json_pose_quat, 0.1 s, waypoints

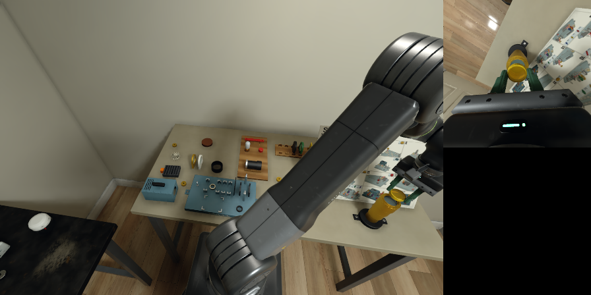R 361 -497 188, -1 0 -100, 77 64 -1, 42. Base. Camera -88 11 751, 70 12 -70, 17 -99 0
{"arm": {"position": [0.361, -0.497, 0.188], "rotation": [0.003, -0.424, -0.905, 0.003], "gripper": 0.042}, "base": [0.000, 0.000, 0.000]}

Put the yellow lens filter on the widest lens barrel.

{"arm": {"position": [0.361, -0.496, 0.179], "rotation": [0.002, -0.425, -0.905, 0.003], "gripper": 0.032}, "base": [0.000, 0.001, 0.000]}
